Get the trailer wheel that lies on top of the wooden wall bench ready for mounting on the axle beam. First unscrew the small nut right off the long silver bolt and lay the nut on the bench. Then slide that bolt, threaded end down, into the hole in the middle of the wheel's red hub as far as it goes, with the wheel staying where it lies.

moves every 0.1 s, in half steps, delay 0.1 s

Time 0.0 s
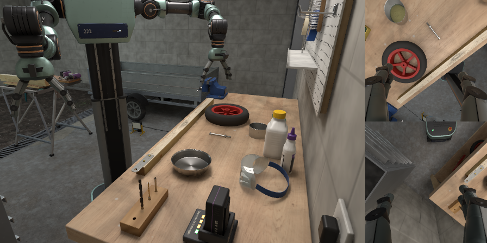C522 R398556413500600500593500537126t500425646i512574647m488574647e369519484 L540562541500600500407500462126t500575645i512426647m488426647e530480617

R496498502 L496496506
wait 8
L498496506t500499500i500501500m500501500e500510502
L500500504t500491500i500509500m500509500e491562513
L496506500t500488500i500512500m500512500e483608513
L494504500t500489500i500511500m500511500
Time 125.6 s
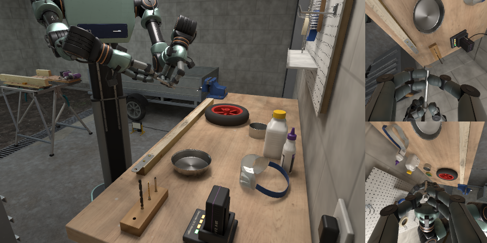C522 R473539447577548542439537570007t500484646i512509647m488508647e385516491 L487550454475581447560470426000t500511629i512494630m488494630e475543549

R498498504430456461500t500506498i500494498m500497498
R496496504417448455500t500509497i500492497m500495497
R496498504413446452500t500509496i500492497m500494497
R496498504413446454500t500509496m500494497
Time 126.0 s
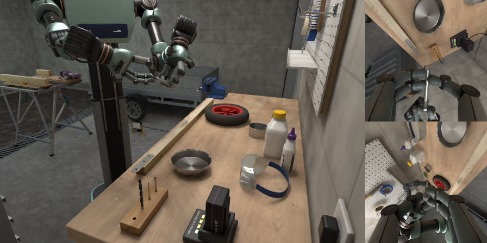C522 R473539447577548542441579519002t500487645i512506646m488506646e385515491 L487550454475581447560470426000t500511629i512494630m488493630e475543549

R496496504413446454500
R496496504413446452500i500492497m500494498
R496498504413446452500
R496498502411446452500m500495498
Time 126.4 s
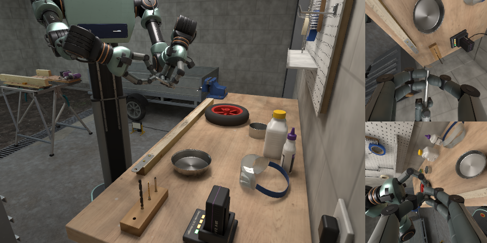C522 R473539447577548542480581445001t500487645i512506646m488505645e385515491 L487550454475581447560470426000t500511629i512494630m488493630e475543549

R498496504413448454500
R498496504413446452500
R496496504413446452500
R496496502413446454500
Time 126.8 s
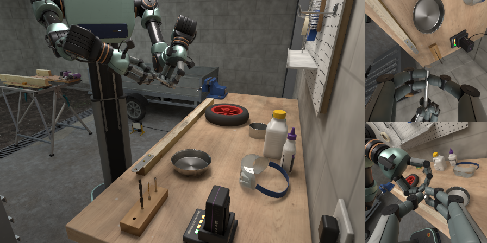C522 R473539447577548542532528409001t500487645i512506647m488505645e385516491 L487550454475581447560470426000t500511629i512494630m488494630e475543549

R496498504413446454500t500509497i500491496
R496496504413446454500
R496498504413446452500
R498496504413446452500
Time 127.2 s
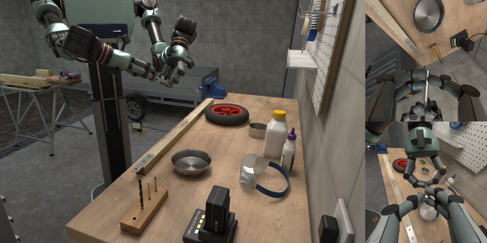C522 R472539447577548541562456435001t500488645i512506647m488505645e385516491 L487550454475581447560470426000t500511629i512494630m488494630e475543549

R496498504411444452500
R496498504411446454500
R496496504413448454500
R498496504413446454500
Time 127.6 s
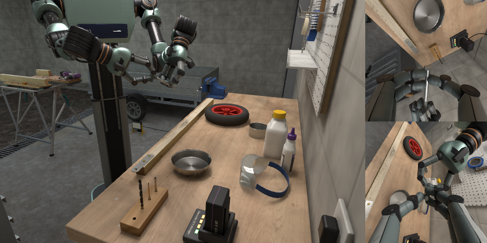C522 R472539447577548541550414506001t500488645i512506647m488505646e385517491 L487550454475581447560470426000t500511629i512494630m488493630e475543549

R498496504413444454500
R496498504415446454500
R496498504413446452500
R496498502413446452500
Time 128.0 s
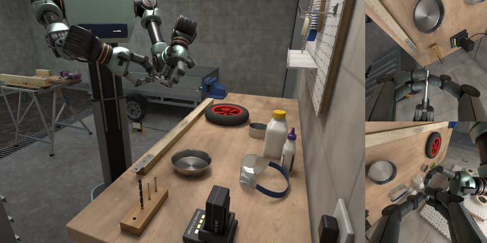C522 R472539447577548542504431573001t500488645i512506646m488505646e385516491 L487550455475581447560470426000t500511629i512494630m488493630e475543549

R496496502415448454500
R496496504415448454500
R498498504438462468500 Li500512492m500513491
R498498504475484486500
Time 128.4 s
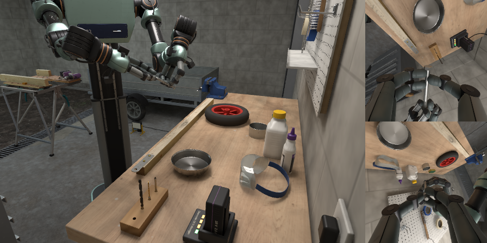C522 R472539447577548542456492590001t500487645i512505646m488505646e385516491 L487550454475581447560470426000t500511629i512494630m488493630e475543549

Rt500507497i500493496m500497499
Rt500506498i500493497m500498500
Rt500505498i500494497
Rt500502499i500497499m500499499
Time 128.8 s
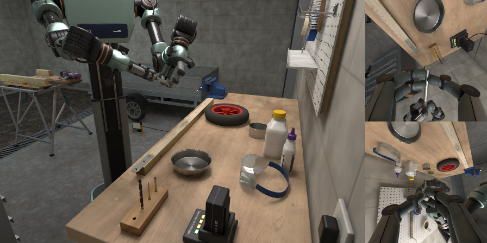C522 R472539447577548542453499588001t500487645i512505646m488506646e385515491 L487550455475581447560470426000t500511629i512494630m488493630e475543549

R496498504500502500500t500500499i500501500m500500499
R496498504502502502500t500499500i500502500m500501499
R498496504504502502500t500498500i500503500m500503500
R498496504506504502500t500496500i500504500m500504500
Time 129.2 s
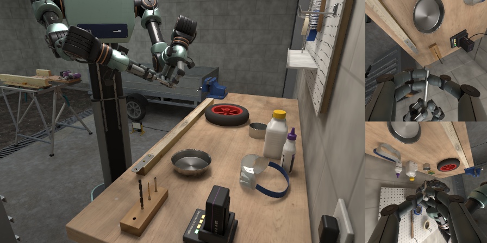C522 R472539447577548542454497589004t500486645i512507647m488507646e385516491 L487550455475581447560470426000t500511629i512494630m488493630e475543549

R498496504512508507500t500493500i500511500m500510501
R496498504535522520500m500509501
R496496504566540534500t500499500i500507500
R498498504581550543500
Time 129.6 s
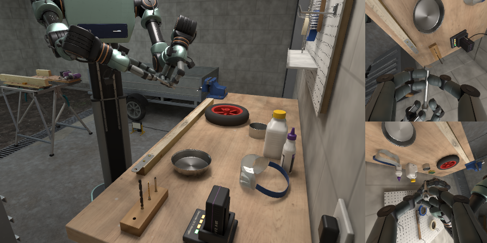C522 R472539447577548541467474591020t500479645i512516646m488516646e385516491 L487550454475581447560470426000t500511629i512494630m488493630e475543549

R498498504585552546500
R498496504589554548500
R496498504589554548500
R496498502587554548500
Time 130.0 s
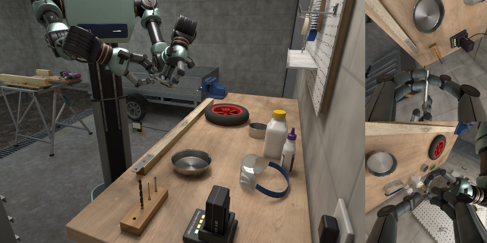C522 R472539447577548542518420557019t500481645i512518647m488517647e385515490 L487550454475581447560470426000t500511629i512494630m488493630e475543549

R496498504587554548500
R498496504587554546500
R498498504587554546500
R498498504587554548500
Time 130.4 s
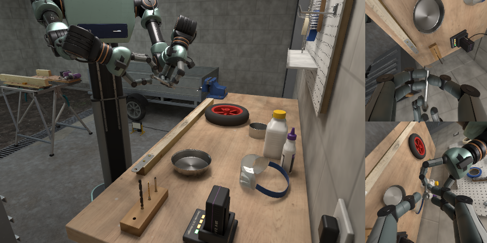C522 R472539447577548542558420484019t500481645i512518647m488517647e385515490 L487550454475581447560470426000t500511629i512494630m488493630e475543549

R496498504587554548500
R496498504587554546500
R496498504589554546500
R498496504587554546500
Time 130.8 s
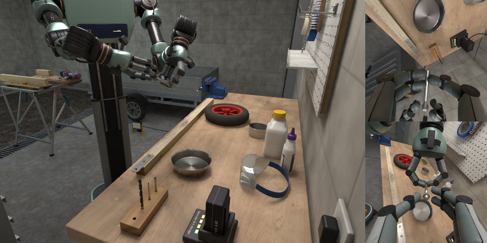C522 R472539447577547542558475422019t500481645i512518647m488517647e385515490 L487550454475581447560470426000t500511629i512494630m488493630e475543549

R498496504587554548500
R498498504587554548500
R498498504587554546500
R496498504587554546500
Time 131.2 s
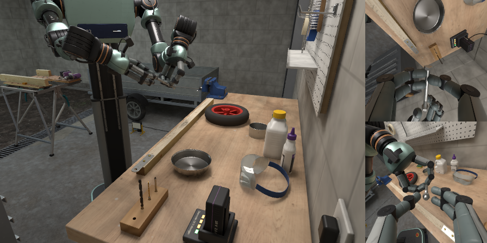C522 R472539447577548542518547413019t500481645i512518647m488517647e385516491 L487550454475581447560470426000t500511629i512494630m488493630e475543549

R496496504589554548500
R496496504589554548500
R498498504587554546500
R498498504585552546500
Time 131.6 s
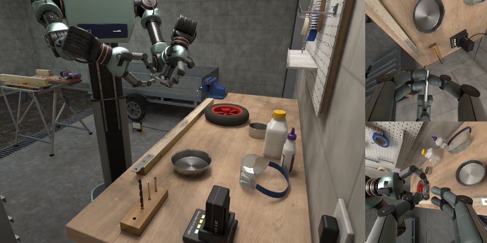C522 R472539447578547542466587465019t500481645i512518647m488517647e385516491 L487550454475581447560470426000t500511629i512494630m488493630e475543549

R498496504587554548500
R498496504587552546500
R498498504589554548500
R496496504587554548500
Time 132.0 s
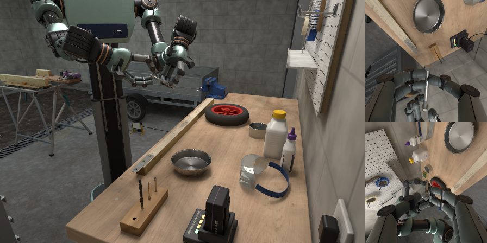C522 R472539447578547542438568539019t500481645i512518647m488517647e385515491 L487550454475581447560470426000t500511629i512494630m488493630e475543549

R496498504572544539500
R496498504535522518500
hold
hold
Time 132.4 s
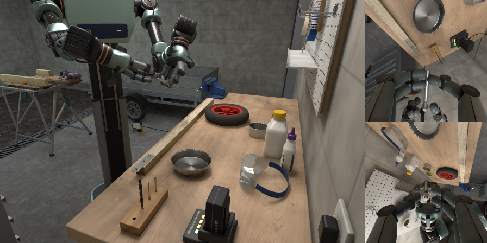C522 R472539447578547541442529576019t500481645i512518647m488517647e385516491 L487550454475581447560470426000t500511629i512494630m488493630e475543549

R498498504
Rt500504500i500495500m500495500
R498496504
R498496504498498500500t500504500i500495500m500495500
R498496504496498498500t500504500i500495500m500495500
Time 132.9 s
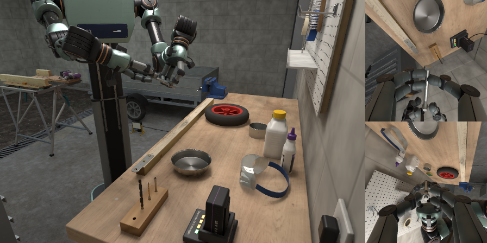C522 R472539447578548541441530575013t500484645i512514647m488514647e385516491 L487550454475581447560470426000t500511629i512494630m488493630e475543549

Rt500504500i500495500m500495500
R498498504498498500500t500499500i500495500m500495500
R498496504498498500500i500495500m500494500
Rt500502499i500499499m500499499
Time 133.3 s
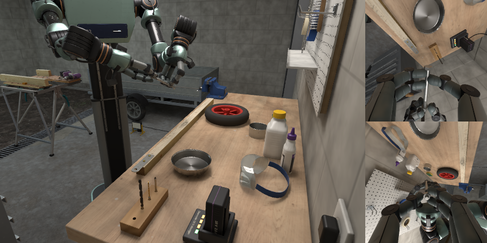C522 R472539447577548542440532574007t500485646i512510647m488509647e385515491 L487550455475581447560470426000t500511629i512494630m488493630e475543549

R498498506496498498500t500508498i500496498m500497498
R498498504492496495500t500512496i500494497m500495497
R496498504475486486500t500510496
R496498504446466470500t500506498
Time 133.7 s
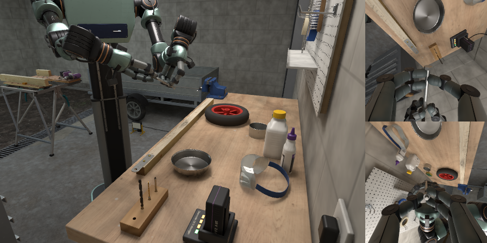C522 R473539447577548541439537570002t500488645i512509646m488506646e385516491 L487550455475581447560470426000t500511629i512494630m488493630e475543549

R496498504422452459500
R496496504417450457500t500507497i500493497
R496498504415448454500t500508497i500492497m500495498
R496498504413448454500t500509496
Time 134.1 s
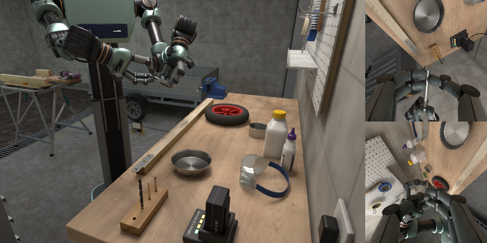C522 R472539447577548541443581514002t500488645i512508646m488506645e385516491 L487550454475581447560470426000t500511629i512494630m488493630e475543549

R496496502413448454500i500492497m500494498
R498496504415448454500t500510496
R498496504417448455500
R496498504415446454500
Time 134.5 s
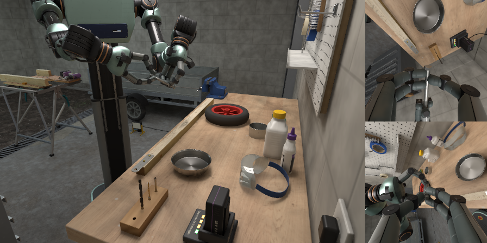C522 R472539447578548541481580443001t500489645i512508646m488505646e385516491 L487550454475581447560470426000t500511629i512494630m488494630e475543549

R496498502413448454500
R498498502415450454500
R498496504413448454500
R496496504415448454500
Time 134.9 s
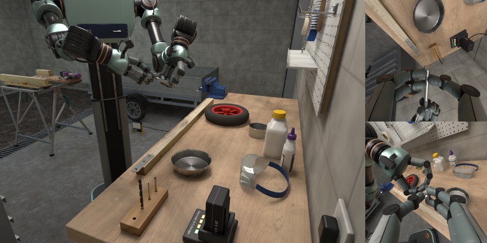C522 R472539447578548541532526409001t500489645i512508646m488505646e385517491 L487550454475581447560470426000t500511629i512494630m488494630e475543549

R496498504415448454500
R498496504415446454500
R498496504415448456500
R498496504413448454500
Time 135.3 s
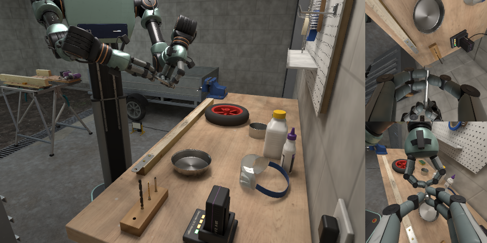C522 R472539447578547541562455435001t500489645i512508646m488505646e385516491 L487550454475581447560470426000t500511629i512494630m488494630e475543549

R498498504415448454500
R496496504415446454500
R496496504413446454500
R496496504413448454500
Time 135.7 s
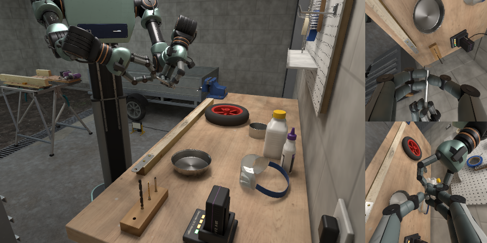C522 R472539447578547542551414503001t500489645i512508646m488505646e385516491 L487550455475581447560470426000t500511629i512494630m488494630e475543549

R498498504415448454500
R498498504415448454500
R496496504415448454500
R496496504415448454500
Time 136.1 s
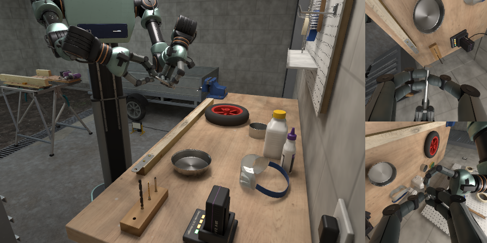C522 R472539447578547541506429570001t500489645i512508646m488505646e385516491 L487550455475581447560470426000t500511629i512494630m488493630e475543549

R496498504415448454500
R496498504415448456500
R496498504430458463500
R498496504463478480500
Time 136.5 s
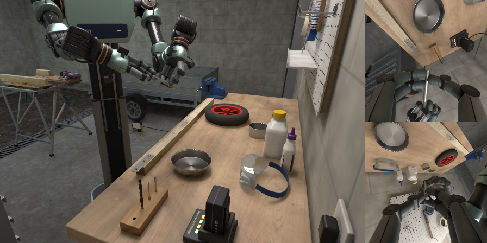C522 R472539447577548542459488590001t500489645i512508646m488505646e385516491 L487550455475581447560470426000t500511629i512494630m488493630e475543549

hold
R496498504498500500500
R496498504
hold
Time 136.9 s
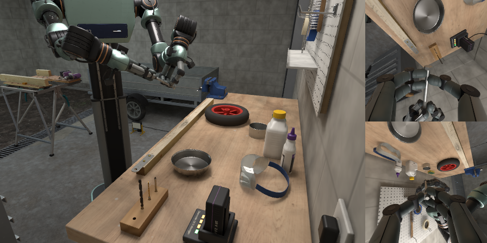C522 R472539447578548541453499588001t500489645i512508646m488505646e385516491 L487550455475581447560470426000t500511629i512494630m488493630e475543549

Rt500505498i500495498m500497499
R498498504502500500500t500501500i500499500m500499500
R498498504504502502500t500499500i500501500m500501500
Rt500498500i500503500m500503500
R496498504504504502500t500497500i500504500m500504500
